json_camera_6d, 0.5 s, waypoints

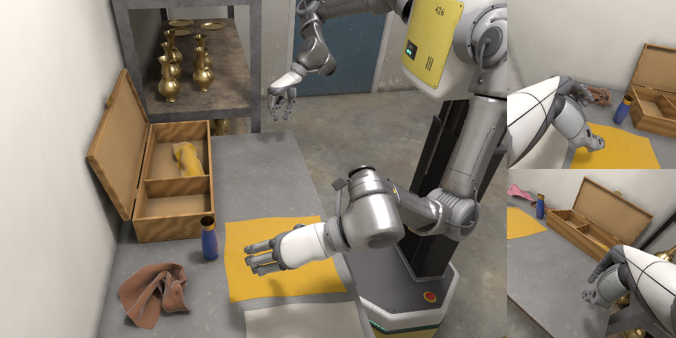R 92 -178 1222, -2 89 45, -94 13 -31, 7, tips 16 34 134, 16 68 135, 7 47 80, -11 44 71. L 32 158 753, -41 23 88, 83 -30 47, 75, tips 11 -6 134, 25 -96 136, 6 -96 135, -11 -96 131. Base. Camera 742, 0 -79 -61
{"right": {"position": [0.092, -0.178, 1.222], "rotation": [0.336, 0.426, -0.840, -0.942, 0.133, -0.309], "gripper": 0.007, "thumb": [0.016, 0.034, 0.134], "index": [0.016, 0.068, 0.135], "middle": [0.007, 0.047, 0.080], "ring": [-0.011, 0.044, 0.071]}, "left": {"position": [0.032, 0.158, 0.753], "rotation": [-0.373, -0.925, 0.069, 0.830, -0.300, 0.471], "gripper": 0.075, "thumb": [0.011, -0.006, 0.134], "index": [0.025, -0.096, 0.136], "middle": [0.006, -0.096, 0.135], "ring": [-0.011, -0.096, 0.131]}, "base": [0.000, 0.000, 0.000]}

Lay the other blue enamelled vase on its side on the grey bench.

{"right": {"position": [0.093, -0.178, 1.222], "rotation": [0.336, 0.426, -0.840, -0.942, 0.133, -0.309], "gripper": 0.007, "thumb": [0.015, 0.034, 0.134], "index": [0.016, 0.068, 0.135], "middle": [0.007, 0.047, 0.080], "ring": [-0.011, 0.044, 0.072]}, "left": {"position": [-0.044, 0.187, 0.803], "rotation": [-0.283, -0.909, -0.304, 0.756, -0.407, 0.512], "gripper": 0.074, "thumb": [0.012, -0.005, 0.134], "index": [0.025, -0.097, 0.136], "middle": [0.006, -0.096, 0.135], "ring": [-0.011, -0.097, 0.131]}, "base": [0.000, 0.000, 0.001]}
